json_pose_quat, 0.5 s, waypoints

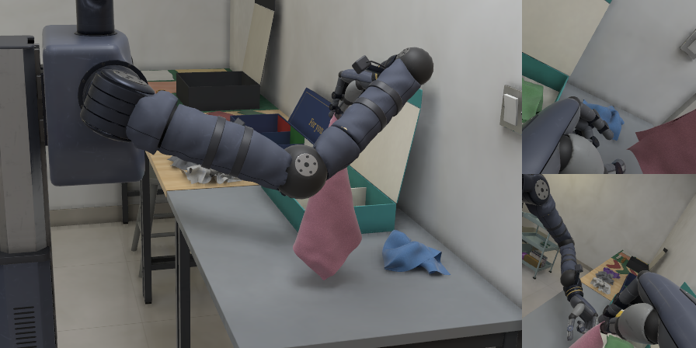R 528 -44 1167, -31 36 -88, -16 89 42, 0, tips 11 44 125, 19 50 125, 6 45 63, -10 43 56, -22 42 51. L 497 88 956, 27 -91 -33, -96 -28 -1, 16, tips 15 -25 124, 15 -68 125, 7 -44 74, -10 -40 66, -22 -39 60. Base. Camera -38 -1567 1556, 25 92 -31, 97 -25 2
{"right": {"position": [0.528, -0.044, 1.167], "rotation": [0.137, 0.112, -0.963, -0.203], "gripper": 0.000, "thumb": [0.011, 0.044, 0.125], "index": [0.019, 0.050, 0.125], "middle": [0.006, 0.045, 0.063], "ring": [-0.010, 0.043, 0.056], "little": [-0.022, 0.042, 0.051]}, "left": {"position": [0.497, 0.088, 0.956], "rotation": [0.344, 0.650, -0.490, 0.468], "gripper": 0.016, "thumb": [0.015, -0.025, 0.124], "index": [0.015, -0.068, 0.125], "middle": [0.007, -0.044, 0.074], "ring": [-0.010, -0.040, 0.066], "little": [-0.022, -0.039, 0.060]}, "base": [0.000, 0.000, 0.000]}

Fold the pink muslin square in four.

{"right": {"position": [0.528, -0.044, 1.168], "gripper": 0.001, "thumb": [0.016, 0.063, 0.118], "index": [0.020, 0.033, 0.117], "middle": [0.006, 0.044, 0.063], "ring": [-0.010, 0.043, 0.055], "little": [-0.021, 0.041, 0.051]}, "left": {"position": [0.512, 0.041, 0.940], "rotation": [0.350, 0.651, -0.479, 0.473], "gripper": 0.017, "thumb": [0.016, -0.025, 0.124], "middle": [0.006, -0.044, 0.074], "ring": [-0.010, -0.041, 0.066], "little": [-0.021, -0.039, 0.060]}}
